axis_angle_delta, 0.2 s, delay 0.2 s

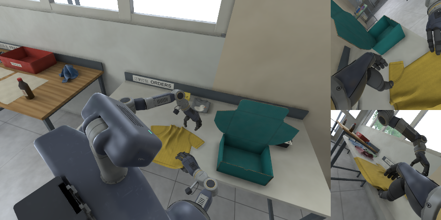R 426 34 32, 18 62 -77, 21 74 64, 50, tips 15 16 124, 21 82 126, 4 82 126, -12 82 121, -28 84 109. L 626 113 130, -1 0 -100, -34 94 0, 50, tips 15 -14 125, 21 -79 125, 4 -80 125, -12 -80 121, -27 -82 109. Base. Camera -56 -237 923, 58 48 -66, 67 -75 4

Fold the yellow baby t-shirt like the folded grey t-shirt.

right position: -0.1 -0.3 -0.4; rotation: -0.90 0.40 0.17 0.1; gripper: 6.0; thumb: -0.1 -1.0 0.0; index: 0.0 0.0 0.0; middle: 0.0 0.0 0.0; ring: 0.0 0.0 0.0; little: 0.0 0.0 0.0
left position: 0.0 0.0 0.0; gripper: 5.0; thumb: 0.0 0.1 0.0; index: 0.0 -0.1 0.0; middle: 0.0 0.0 0.0; ring: 0.0 0.0 0.0; little: 0.0 0.0 0.0
base: 0.0 0.0 0.0
